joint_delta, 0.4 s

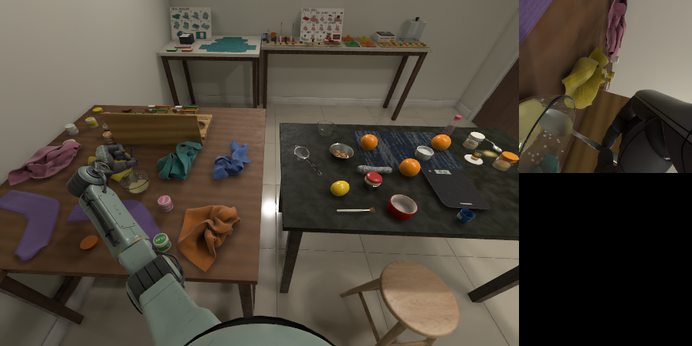R joints -46 45 65 -43 -52 -30, 768 478 109, 79 -42 -43, 49 87 4, 0, tips 22 45 129, 25 64 130, 8 53 80, -13 50 72. Torso joints 481. Base. Head 0 44. Camera 112 0 666, 72 0 -70, 0 -100 0

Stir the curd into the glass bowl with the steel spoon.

R480459579502459485501t502504498i500498499m500500500r500499500
